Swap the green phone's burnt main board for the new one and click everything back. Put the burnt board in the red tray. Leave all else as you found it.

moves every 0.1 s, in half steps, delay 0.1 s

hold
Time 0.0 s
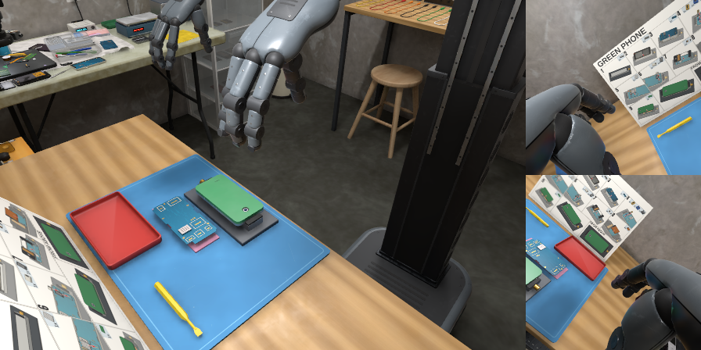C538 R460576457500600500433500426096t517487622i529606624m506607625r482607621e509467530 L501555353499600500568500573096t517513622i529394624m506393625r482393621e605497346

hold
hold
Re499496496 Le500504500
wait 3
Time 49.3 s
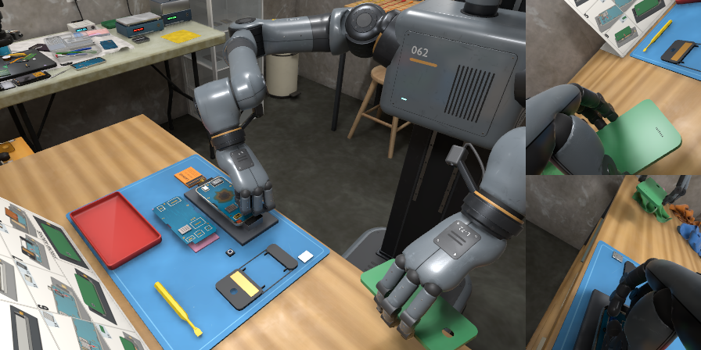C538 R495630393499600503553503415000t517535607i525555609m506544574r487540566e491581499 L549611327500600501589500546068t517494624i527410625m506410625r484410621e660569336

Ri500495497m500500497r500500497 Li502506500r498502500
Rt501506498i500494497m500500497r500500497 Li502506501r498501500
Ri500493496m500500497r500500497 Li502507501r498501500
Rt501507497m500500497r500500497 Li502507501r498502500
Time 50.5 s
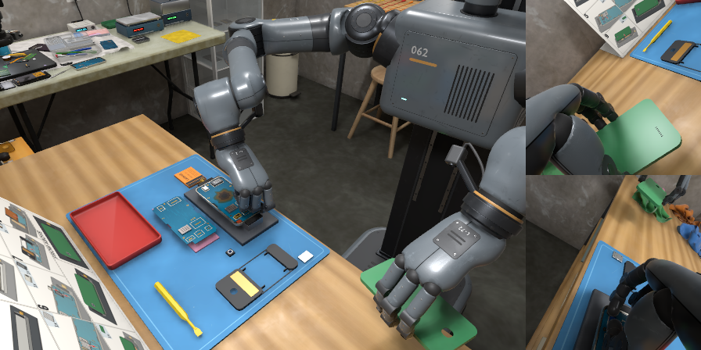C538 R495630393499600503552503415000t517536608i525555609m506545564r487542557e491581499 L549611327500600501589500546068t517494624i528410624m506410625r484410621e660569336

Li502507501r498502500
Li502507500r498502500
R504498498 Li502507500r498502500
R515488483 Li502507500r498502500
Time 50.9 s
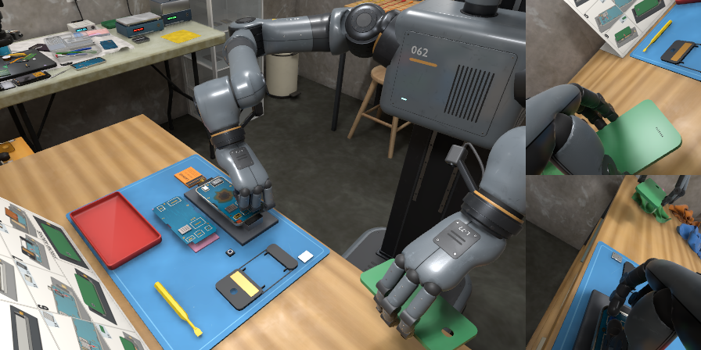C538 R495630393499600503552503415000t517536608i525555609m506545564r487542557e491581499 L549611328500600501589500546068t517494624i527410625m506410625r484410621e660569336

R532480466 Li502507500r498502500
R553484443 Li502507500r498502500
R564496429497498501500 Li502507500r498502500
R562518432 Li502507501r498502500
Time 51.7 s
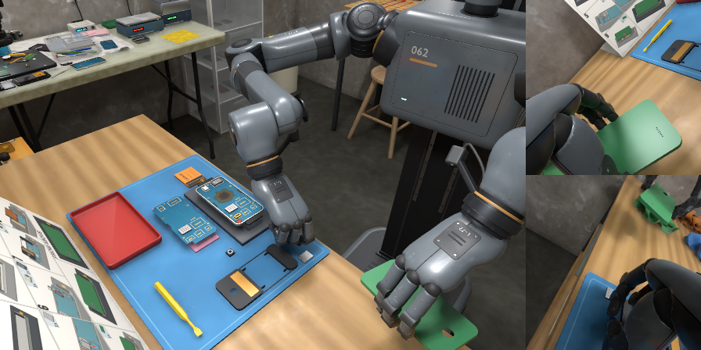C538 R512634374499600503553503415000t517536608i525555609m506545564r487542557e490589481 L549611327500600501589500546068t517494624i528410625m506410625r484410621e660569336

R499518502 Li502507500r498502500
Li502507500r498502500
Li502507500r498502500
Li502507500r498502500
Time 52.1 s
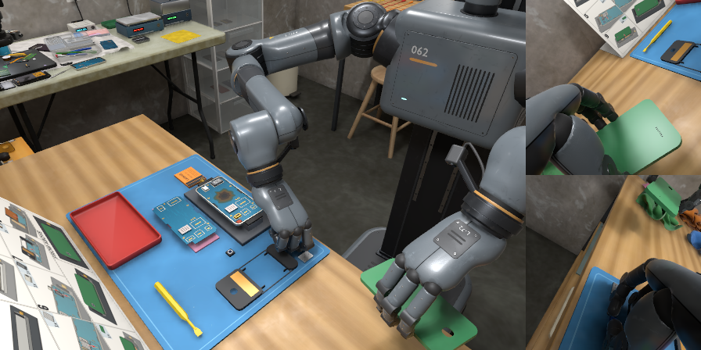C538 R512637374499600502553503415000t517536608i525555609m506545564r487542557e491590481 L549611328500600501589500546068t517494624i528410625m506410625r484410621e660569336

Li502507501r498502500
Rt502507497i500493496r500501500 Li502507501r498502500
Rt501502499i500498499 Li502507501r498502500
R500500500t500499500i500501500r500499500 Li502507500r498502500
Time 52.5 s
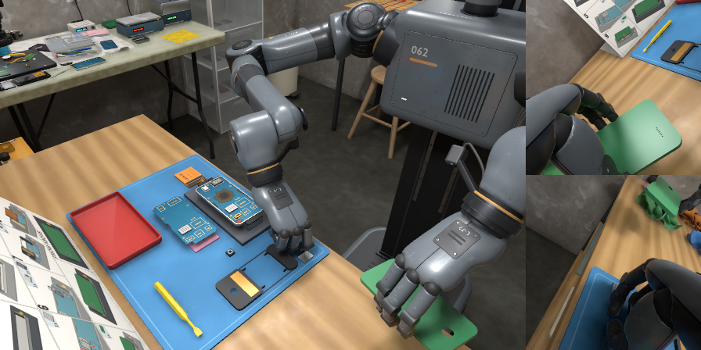C538 R512637374499600502553503415000t517536608i525555609m506545564r486543557e491590481 L549611327500600501589500546068t517494624i528410625m506410625r484410621e660569336

Rt500498500r500499500 Li502507500r498502500
R500496500t500497500i500502500 Li502507500r498502500
R500482500t500498500i500504500m500499502r500500502 Li502507500r498502500
R499464502m500499505r500499505 Li502507500r498502501
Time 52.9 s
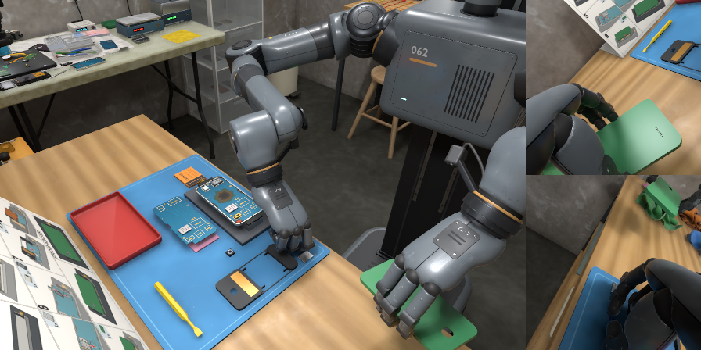C538 R512636374499600502553503415001t517533608i525557609m506545564r487542557e491589481 L549611327500600501589500546068t517494624i527410625m506410625r484410621e660569336

R486448508t500501500m500500506r500499505 Li502507500r498502501
R466444517m500500506r500499506 Li502507501r498502500
R439462528503500502500m500500505r500500505 Li502507501r498501500
R419484538m500499504 Li502507501r498501500
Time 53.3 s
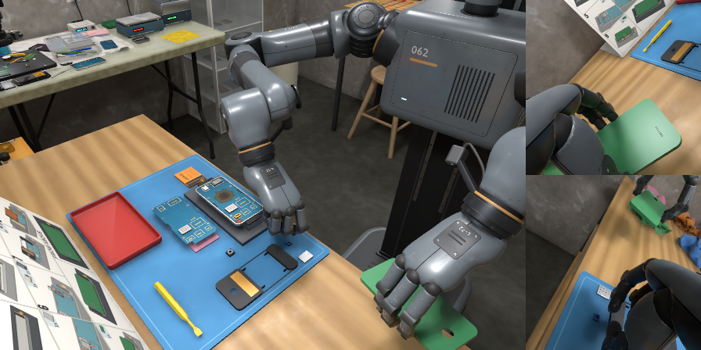C538 R505626378498600503553504415001t517534608i525559609m506544572r487540565e489584484 L549611327500600501589500546068t517494624i528410625m506410625r484410621e660569336

R418498539503500502500m500500503r500500502 Li502507500r498502500
R424504536503500502500 Li502507500r498502500
R446508524503500502500 Li502507500r498502500
R470512515 Li502507500r498502500
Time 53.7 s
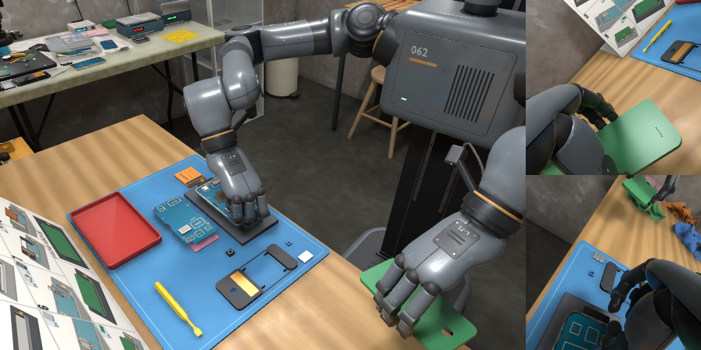C538 R489626385496600505553506415001t517534608i525559609m506544575r487540567e490583489 L549611328500600501589500546068t517494624i527410625m506410625r484410621e660569336

R487510506 Li502507500r498502500
Li502507500r498502500
Li502507501r498502500
Li502507501r498502500
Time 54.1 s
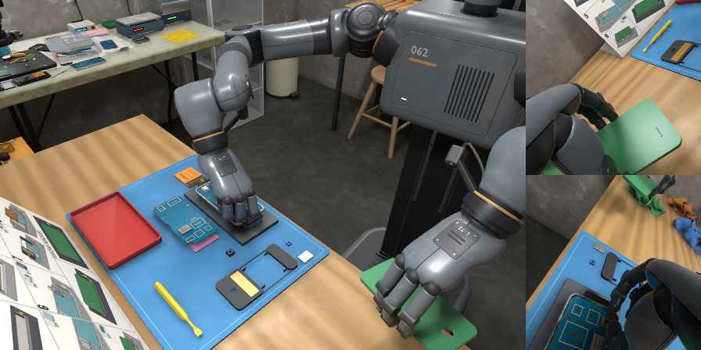C538 R487628386496600506553507415001t517534608i525559609m506544575r487540567e490583489 L549611327500600501589500546068t517494624i528410624m506410625r484410621e660569336

Li502507501r498502500
R500506500 Li502507500r498502500
R499510502 Li502507500r498502500
R499512502 Li502507500r498502500
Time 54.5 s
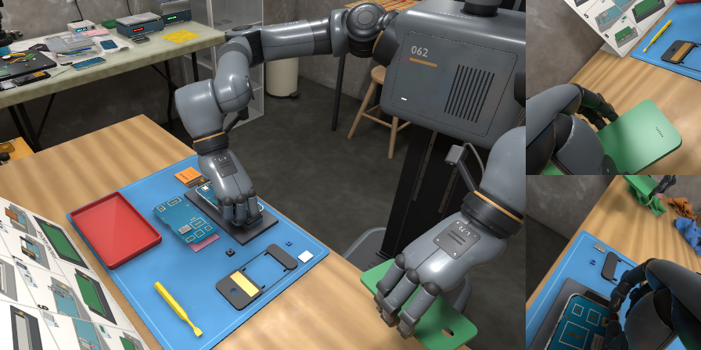C538 R487629386496600506553507415001t517534608i525559609m506544575r487540567e490583489 L549611327500600501589500546068t517494624i527410625m506410625r484410621e660569336

R500510500 Li502507500r498502500
R500508500 Li502507500r498502500
Li502507500r498502500
Li502507501r498502500
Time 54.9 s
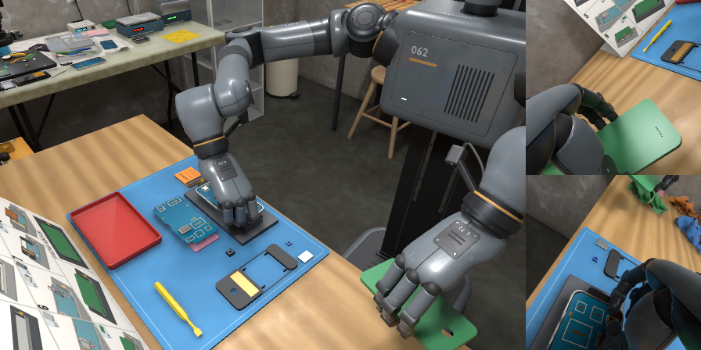C538 R487630386496600506553507415001t517534608i525559609m506544575r487540567e490584489 L549611327500600501589500546068t517494624i528410624m506410625r484410621e660569336

Li502507501r498502500
Rt501502500i500497500 Li502507501r498502500
Rt500504500i499495500 Li502507500r498502500
Rt500504500i499495500 Li502507500r498502500
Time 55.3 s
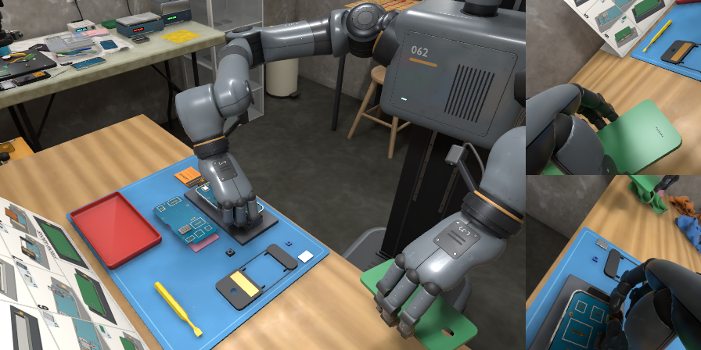C538 R487630386496600506553507415000t517536607i525557609m506544575r487540567e490584490 L549611327500600501589500546068t517494624i527410625m506410625r484410621e660569336

Rt500501500i500495500 Li502507500r498502500
Rt500500499i500498498 Li502507500r498502500
Rt501503498i500496497m500500498r500500498 Li502507500r498502500
Rm500500497r500500497 Li502507500r498502500
Rt501504498m500500497r500500497 Li502507501r498502500
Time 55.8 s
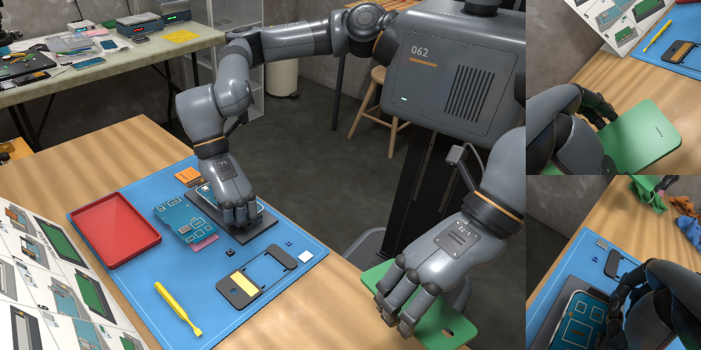C538 R487630386496600506553507415000t517536607i525555609m506544574r487540566e490584490 L549611327500600501589500546068t517494624i528410625m506410625r484410621e660569336

Rt501505498i500495497m500500497r500500497 Li502507501r498502500
Rm500500497 Li502507501m499505500r498502500
Rt501506498i500494497m500500497r500501498 Li502507500m499505500r498502500
Li502507500r498502500
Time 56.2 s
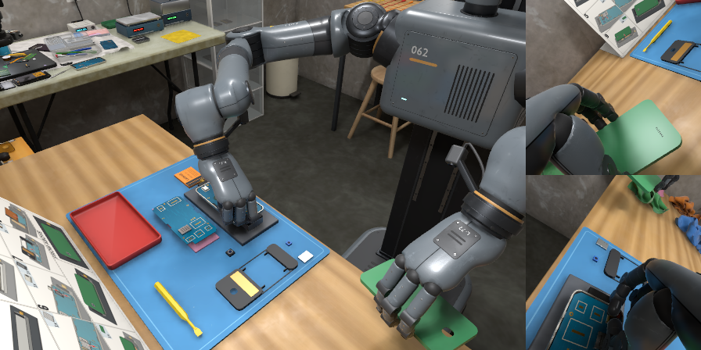C538 R487630386496600506553507415000t517536607i525555609m506544570r487540562e490584490 L549611327500600501589500546068t517494624i527410625m506410625r484410621e660569336

R500498500t501507497i499493496m500500497r500501498 Li502507500r498502500
Li502507501r498502500
R500498500t501509496i499492495m500500497r500501497 Li502507501m499504500r498502500
Li502507500r498502500
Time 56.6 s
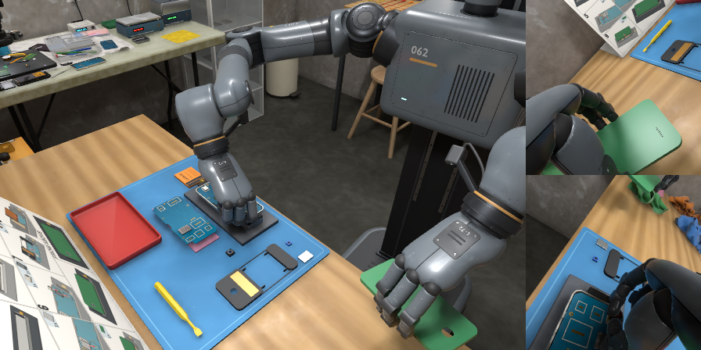C538 R487630386496600506553507415000t517536607i525555609m506544567r487542560e490584490 L549611327500600501589500546068t517494624i528410625m506410625r484410621e660569336

R500496500i499491494m500501498r500501498 Li502507500r498502501
Li502507500m499505500r498502501
Li502507501m499505500r498502500
Li502507501m499505500r498501500
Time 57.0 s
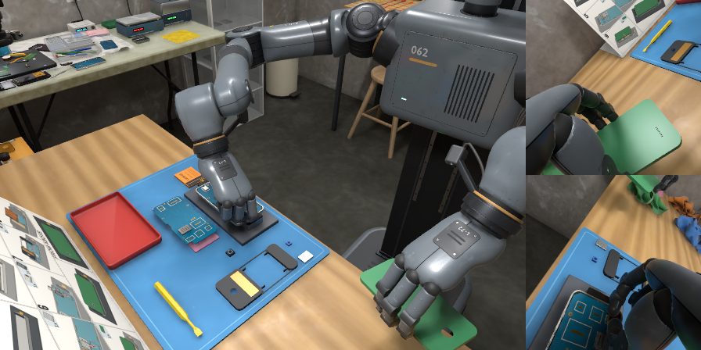C538 R487630386496600506553507415000t517537608i525555609m506545564r486543558e490584490 L549611327500600501589500546068t517494624i527410625m506410625r484410621e660569336

R500498500 Li502507500r498501500
R499496497 Li502507500r498502500
R495488481 Li502507500r498502500
R487480459e495492455 Li502507500r498502500
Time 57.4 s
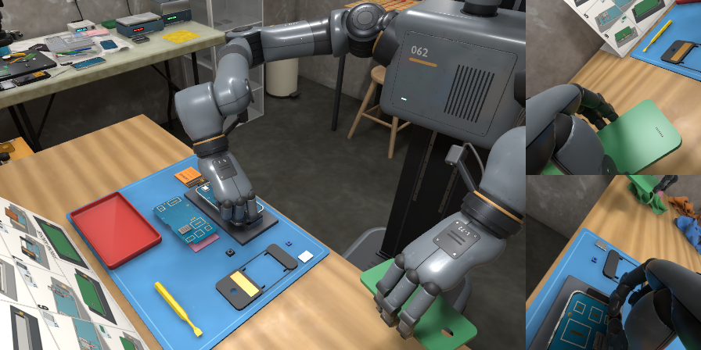C538 R487629385496600506553507415000t517537608i525555609m506545564r486543558e490584488 L549611328500600500589500546068t517494624i527410625m506410625r484410621e660569336

R475484433 Li502507500r498502500
R469498416 Li502507501r498502500
R472524422 Li502507501r498502500
R480542444500500500500 Li502507501r498502500
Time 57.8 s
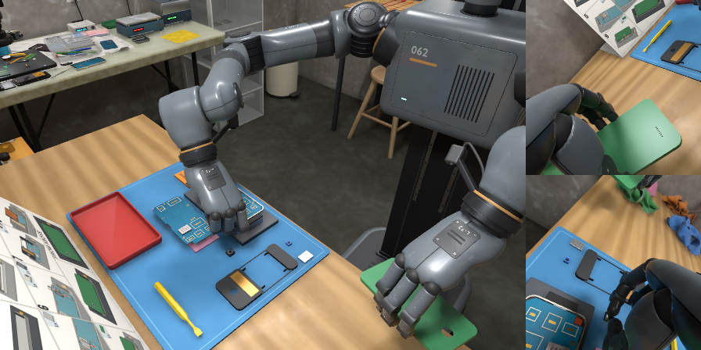C538 R483627373497600506553507415000t517537608i525555609m506545564r486543557e490584475 L549611328500600500589500546068t517494624i528410625m506410625r484410621e660569336

R489546472 Li502507500r498502500
R495538492 Li502507500r498502500
R499528502 Li502507500r498502500
R502516501 Li502507500r498502500
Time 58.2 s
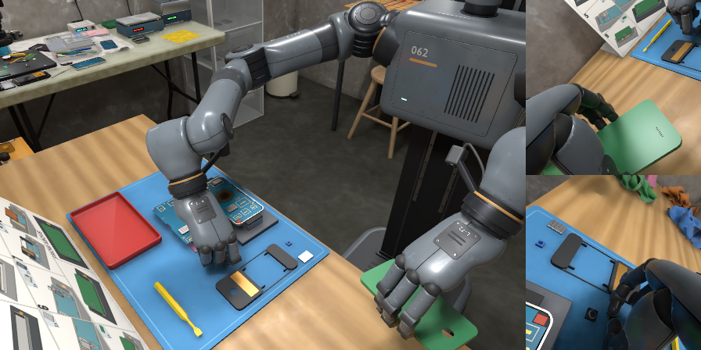C538 R480636365497600506553507416000t517537608i525555609m506545564r486543557e492588466 L549611327500600500589500546068t517494624i527410625m506410625r484410621e660569336

R502508501 Li502507500r498502500
Li502507500r498502500
Li502506501m499504500r498502500
Rt502509495i499490494m500500499r500500499 Li502506501m499504500r498502500
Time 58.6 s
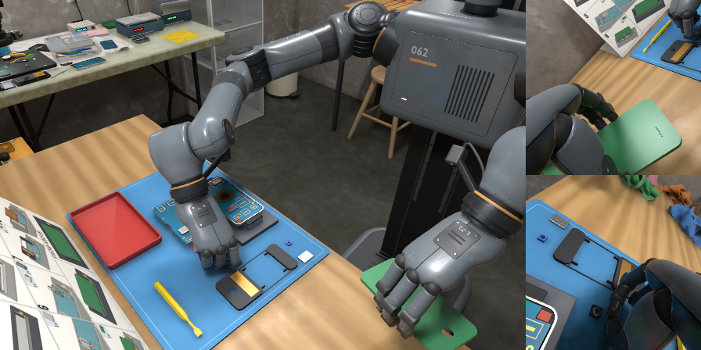C538 R480637365497600506553507415000t517537608i525555609m506545564r486543557e492588466 L549611328500600501589500546068t517494624i528410625m506410625r484410621e660569336

Rt502507497i500493496 Li502507500r498502500
Rt501502499i500497499m500499500 Li502507500r498502500
R500500500t500499500i500501500m500500501r500500501 Li502507500r498502500
Rt500498500i500502500 Li502507500r498502500
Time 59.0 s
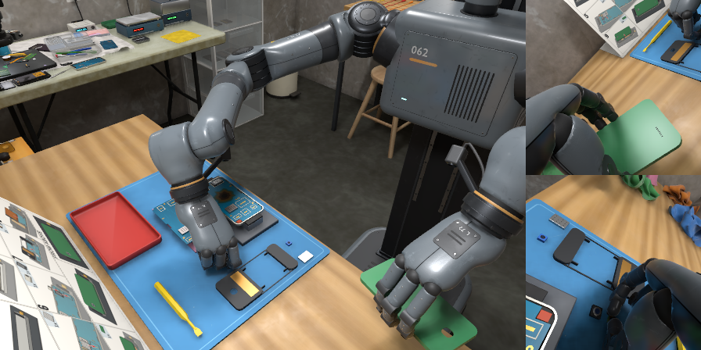C538 R480637365497600506553507415000t517536607i525555609m506545564r486543557e492588466 L549611327500600501589500546068t517494624i527410625m506410625r484410621e660569336

R500496500t500498500i500503500 Li502507500r498502500
R500478500t500497500i500503500 Li502507500m499505499r498502500
R500460504t500496500i500505500m500499504r500499504 Li502507501r498502500
R494446525m500499507r500498506 Li502507501r498502500
R487446548498500499500m500499507r500498506 Li502507501m499504500r498502500
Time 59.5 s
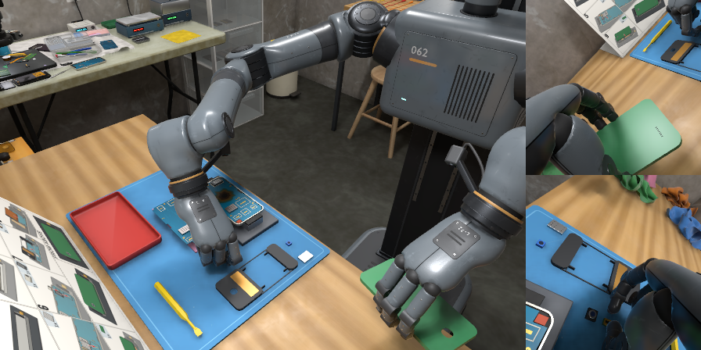C538 R480633365496600506553507415002t517533608i525559609m506545565r487542559e491587467 L549611327500600501589500546068t517494624i528410625m506410625r484410621e660569336

R480462576m500500505r500499505e488476574 Li502507500m499504500r498502500
R476486598498500496500m500500504 Li502507500m499504500r498502500
R472496609 Li502507500m499505500r498502500
R473502610498500496500 Li502507501m499505500r498502500
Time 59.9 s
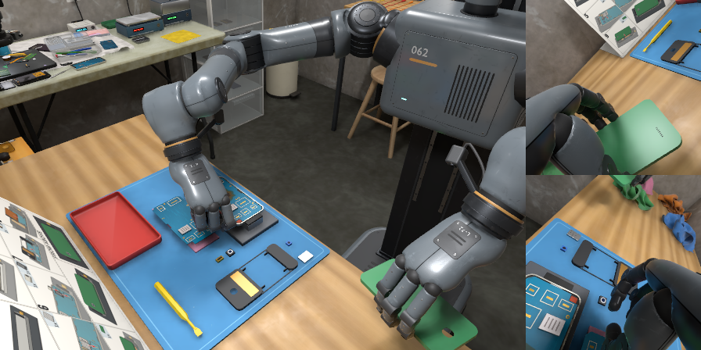C538 R475625383497600504553505415005t517531608i525561609m506544574r487541566e489582487 L549611327500600501589500546068t517494624i527410625m506410625r484410621e660569336

R475502604497500498500 Li502507501m499505500r498502500
R479504590 Li502507501r498502500
R483508567499500497500 Li502507500r498502500
R491514539 Li502507500r498502500
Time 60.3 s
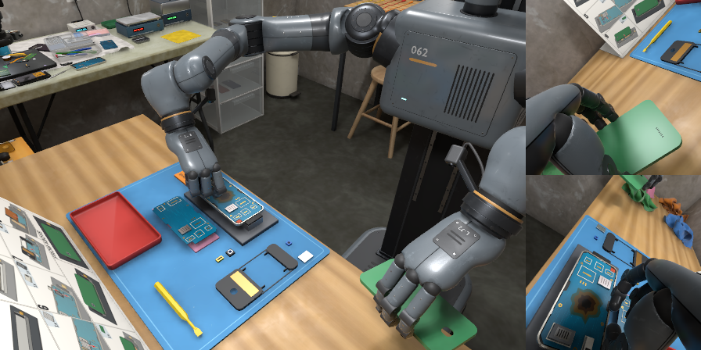C538 R470626404498600502553503415005t517531608i525561609m506544575r487541566e492578503 L549611328500600501589500546068t517494624i527410625m506410625r484410621e660569336

R494510517 Li502507500m499504500r498502500
Li502507500r498502501
R500500500 Li502507500r498502501
Li502507500r498502500
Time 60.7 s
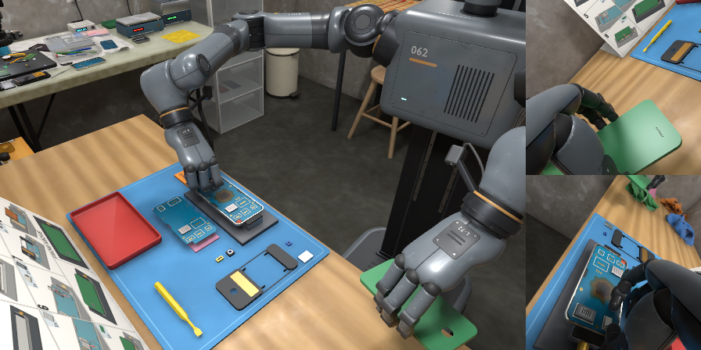C538 R469627407499600502553502415005t517531608i525561609m506544575r487541566e492578505 L549611327500600501589500546068t517494624i527410625m506410625r484410621e660569336

Li502507500r498501500
Li502507501m499505500r498501500
R500502500 Li502507501m499505500r498502500
R500508500 Li502507501r498502500
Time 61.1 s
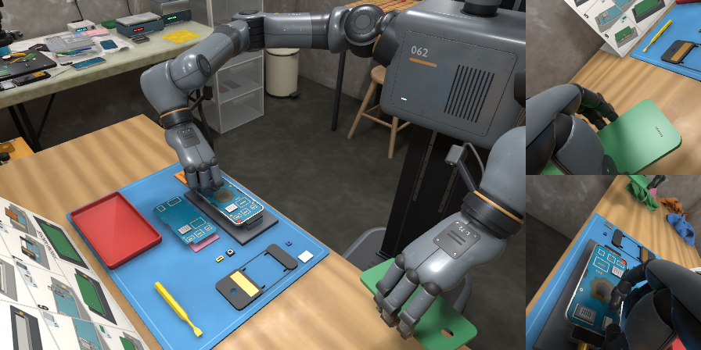C538 R469628407499600502553502415005t517531608i525561609m506544575r487541566e492578505 L549611327500600501589500546068t517494624i528410625m506410625r483409621e660569336

R500512500 Li502507500m499505499r498502500
R502514501 Li502507500m499505499r498502500
R501510503 Li502507500r498502500
Li502507501m499504500r498502500
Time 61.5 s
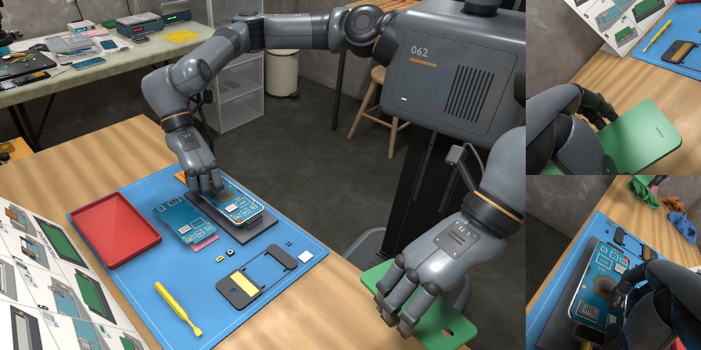C538 R469630407499600502553502415005t517531608i525561609m506544575r487541566e493579505 L549611327500600501589500546068t517494624i527410625m506410624r484410621e660569336

R500500500 Li502507500m499504500r498502500
Li502507500m499504500r498502500
Li502507500m499505500r498502500
R500500500t500505500i499494500 Li502507501m499505500r498502500
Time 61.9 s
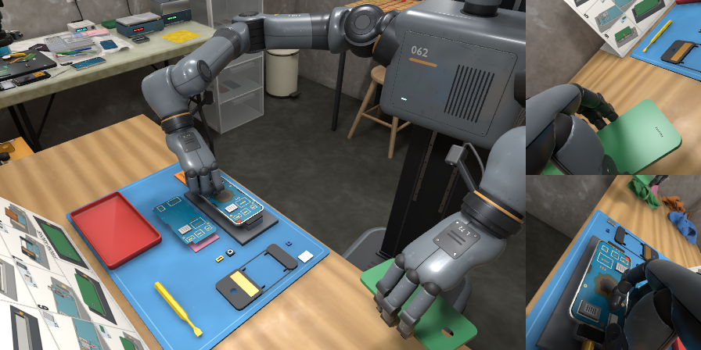C538 R469630407499600502553502415005t517531608i525561609m506544575r487541566e493579505 L549611327500600501589500546068t517494624i527410625m506410625r484410621e660569336

Li502507501m499505500r498502500
Ri499494499 Li502507501r498502500
Rt501501499i500498498 Li502507500r498502500
Rt501503498i500496497m500500498r500500499 Li502507500m499504500r498502500
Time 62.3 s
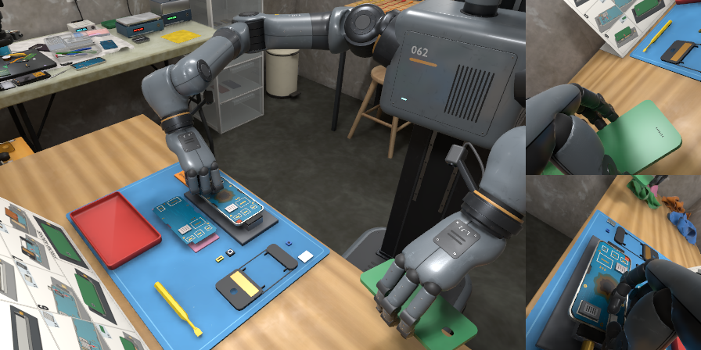C538 R469630407499600502553502415001t517533608i525557610m506544575r487541566e493579505 L549611328500600501589500546068t517494624i527410625m506410625r484410621e660569336

Rm500500497r500500498 Li502507500m499504500r498502500
Rt501504498i500495498m500500497r500500497 Li502507500r498502500
Rm500500497r500500497 Li502507500r498502500
Li502507500r498502500
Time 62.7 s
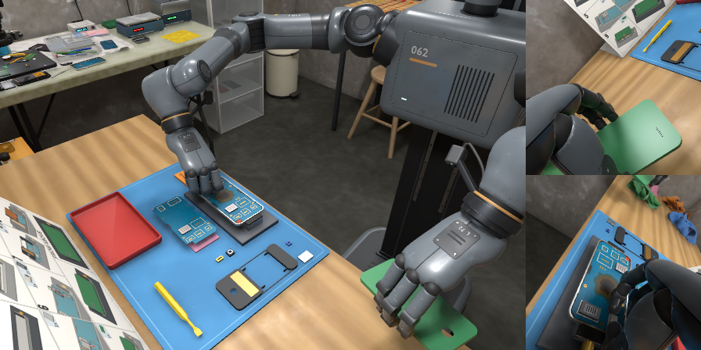C538 R469630407499600502553502415001t517533607i525557609m506544572r487541564e493579505 L549611327500600501589500546068t517494624i527410625m506410625r484410621e660569336

Li502507500r498502500
Rt501506498i499494497m500500498r500501498 Li502507500r498502500
Li502507501r498502500
Rt501508497i499493496m500500497r500501498 Li502507501r498502500
R500498500 Li502507501r498502500
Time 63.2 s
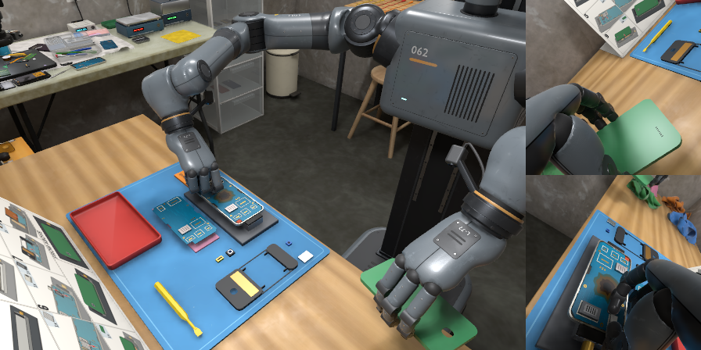C538 R469630407499600502553502415001t517533608i525557610m506544568r487542560e493579505 L549611327500600501589500546068t517494624i528410625m506410625r484410621e660569336

Rt502509496i500491495m500500498r500500498 Li502507500m499505499r498502500
Li502507500m499505499r498502500
R500498500t502510495i499490494m500501498r500501498 Li502507500r498502500
R500496500 Li502507500m499504500r498502500
Li502506500m499504500r498502500
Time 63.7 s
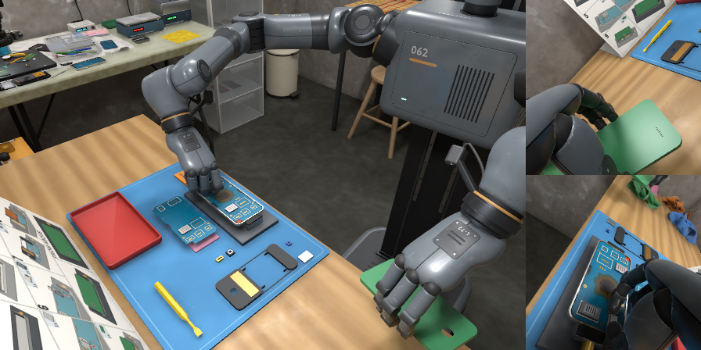C538 R469630407499600502553502415001t517533608i525557610m506545565r487542558e493579505 L549611327500600501589500546068t517494624i527410625m506410624r484410621e660569336

Li502506500m499504500r498502500
Li502507501m499505500r498502500
R490492505m500500499r500500499 Li502507501m499505500r498502500
R470482515e498486499 Li502507501m499505500r498502500
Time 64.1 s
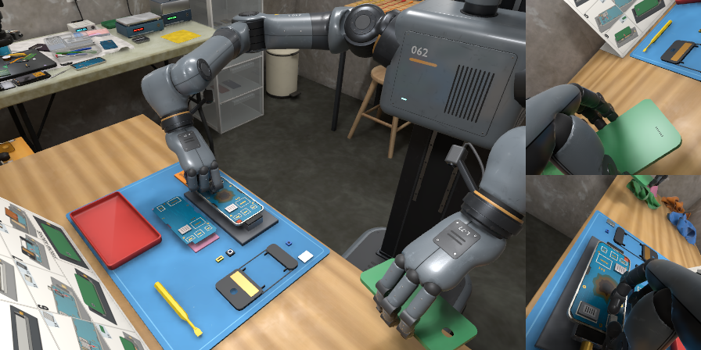C538 R469630407499600502553502415001t517533608i525557610m506545565r486543558e493579505 L549611327500600501589500546068t517494624i528410625m506410625r484410621e660569336

R445480525 Li502507500r498502500
R423490535 Li502507500m499504500r498502501
R419510538 Li502507500r498502501
R430532530 Li502507500r498502500
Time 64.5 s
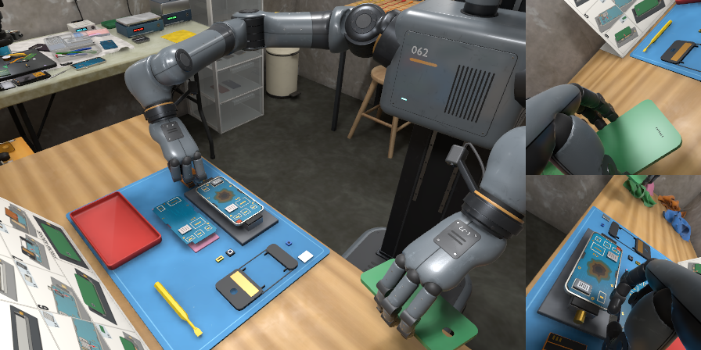C538 R456627413499600502553502415001t517533608i525557610m506545564r486543557e492578502 L549611327500600500589500546068t517494624i527410625m506410625r484410621e660569336

R455544520 Li502507500r498501500
R481544508 Li502507501m499505500r498501500
R496534502 Li502507501m499505500r498502500
R503522499 Li502507501m499505500r498501500
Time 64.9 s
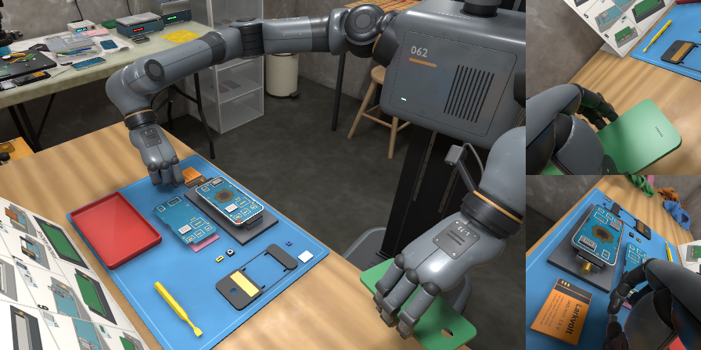C538 R448636417500600502553502415001t517533608i525557610m506545564r486543557e491582500 L549611327500600500589500546068t517494624i528410625m506410625r483409621e660569336

R502512501 Li502507500m499505499r498501500
Li502507500m499505499r498502500
Li502507500m499504499r498502500
Li502507500m499504500r498502500
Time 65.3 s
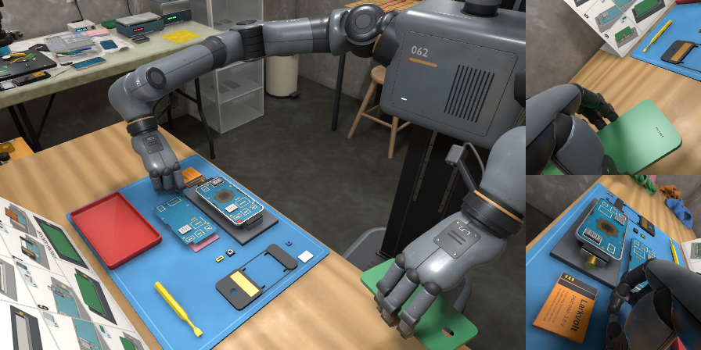C538 R448637417499600502553502415001t516533608i525557610m506545564r486543557e492583500 L549611328500600500589500546068t517494624i527410625m506410624r484410621e660569336

Li502507500m499504500r498502500
Rt501505498i500495497 Li502507500m499505500r498502500
R499500502t500499500i500499500 Li502507501m499505500r498502500
Ri500501500 Li502507501m499505500r498502500
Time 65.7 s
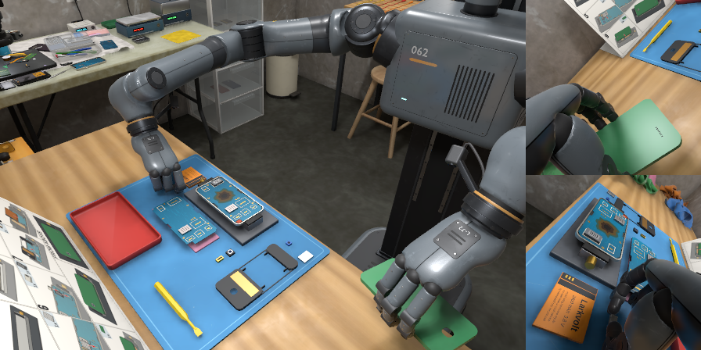C538 R448637417499600502553502415001t516533608i525557610m506545564r486543557e492583500 L549611328500600501589500546068t517494624i527410625m506410624r484410621e660569336

R500498500t500498500i500502500 Li502507501m499504500r498502500
R500488500t500497500i500503500 Li502507500m499504500r498502500
R500474500t500498500i500504500m500499502r500499502 Li502507500m499505500r498502500
R510458499t501500500m500499505r500499505 Li502507500m499505500r498502500
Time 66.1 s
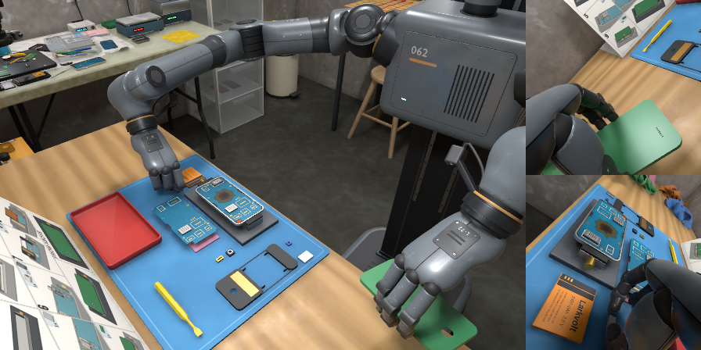C538 R448635417499600502553502415005t516531607i525560610m506545564r486542557e491582500 L549611327500600501589500546068t517494624i527410625m506410625r484410621e660569336

R526444495m500499507r500498506e504472521 Li502507500r498502500
R552448492m500499507r500499506e506468529 Li502507500r498502500
R580472487i500500499m500500505r500499505e511474539 Li502507500r498502500
R593494486m500500503e512478538 Li502506501m499504500r498502500
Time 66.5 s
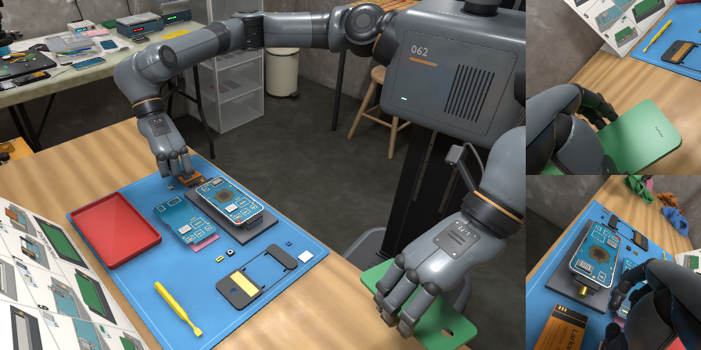C538 R458626415498600502553502415005t517531607i525562609m506543573r487541565e493576506 L549611327500600501589500546068t517494624i527410625m506410625r484410621e660569336

R590502486m500501502 Li502506501m499504500r498502500
R570506488 Li502507500m499505499r498502500
R546512493 Li502507500m499505499r498502500
R524510496 Li502507500r498502500
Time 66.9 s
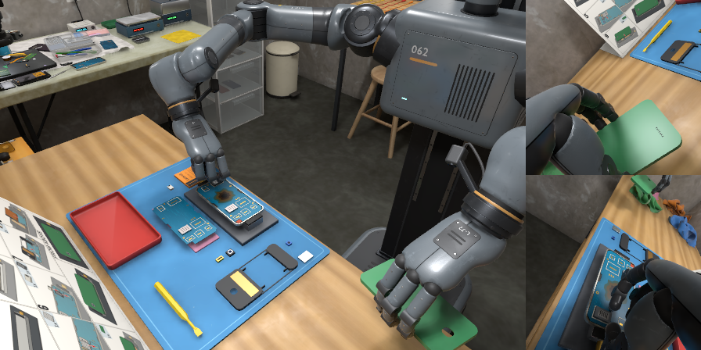C538 R474627413499600502553502415005t517531607i525562609m506544575r487540566e495573511 L549611327500600501589500546068t517494624i527410625m506410624r484410621e660569336

R508506498 Li502507501m499504500r498502500
Li502507500m499504500r498502500
Li502507500m499504500r498502500
Li502507501m499505500r498502500
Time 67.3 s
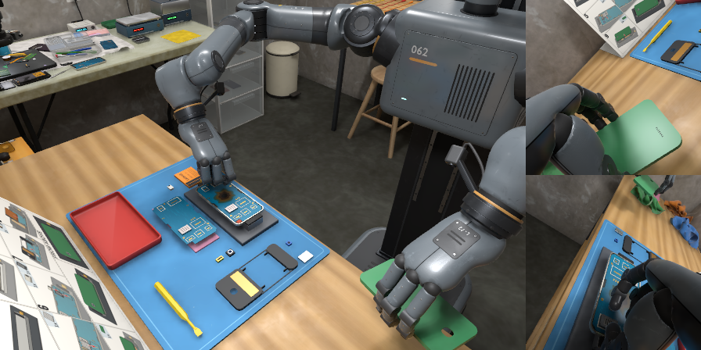C538 R475628413499600502553502415005t517531607i525562609m506544575r487540566e495574512 L549611327500600501589500546068t517494624i527410625m506410624r484410621e660569336

R500502500 Li502507501m499505500r498502500
R500508500 Li502507501m499505500r498502500
R500512500 Li502507500m499505500r498502500
R500512500 Li502507500m499504500r498502500
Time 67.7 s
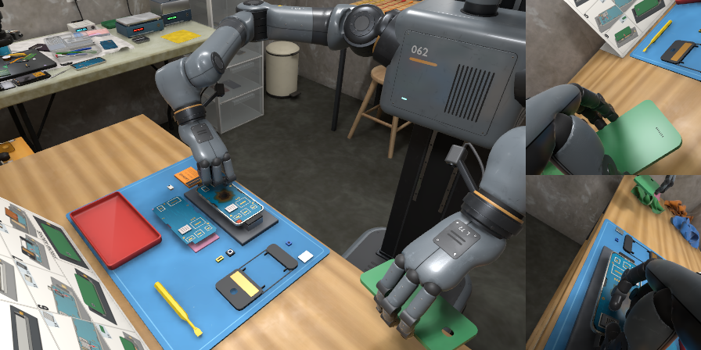C538 R475629412499600502553502415005t517531607i525562609m506544575r487540566e495574511 L549611327500600501589500546068t517494624i527410625m506410625r484410621e660569336

R500508500 Li502507500m499504500r498502500
R500504500 Li502507500r498502501
Li502507500r498502501
Li502507500m499505499r498502500
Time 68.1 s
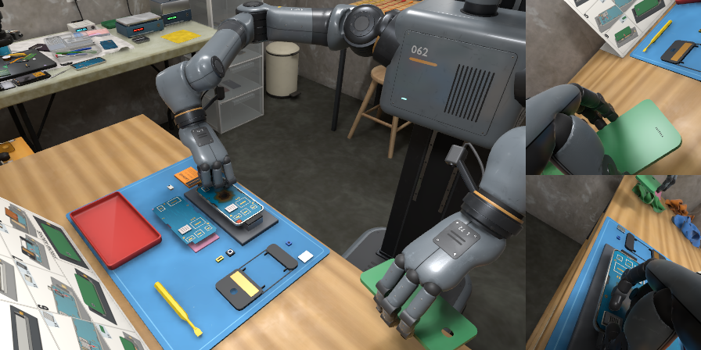C538 R475630412499600502553502415005t517531607i525562609m506544575r487540566e495575511 L549611327500600501589500546068t517494624i527410625m506410625r484410621e660569336

Li502507500m499505499r498501500
Rt500505500i500495500 Li502507501m499504500r498501500
Li502506501m499504500r498502500
Rt500501500i500495500 Li502507501m499504500r498501500
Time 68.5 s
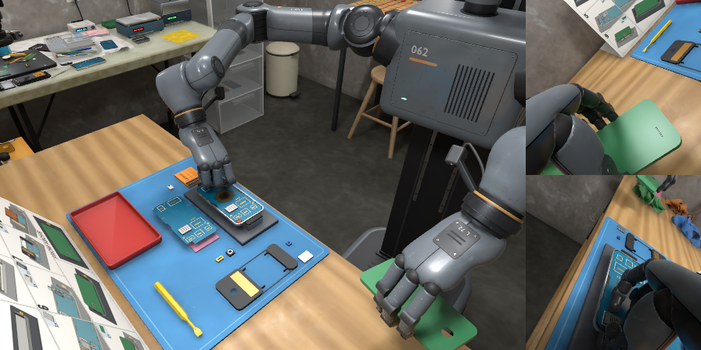C538 R475630413499600502553502415002t517533608i525559609m506544575r487540566e495575511 L549611327500600501589500546068t517494624i528410625m506410625r484409621e660569336

R501500498t500499500i500499500 Li502507500r498501500
Rt501503498i500497498m500500499 Li502507500m499505500r498502500
Rm500500497r500500498 Li502507500m499505500r498502500
Ri500496498r500500497 Li502507501m499505500r498502500
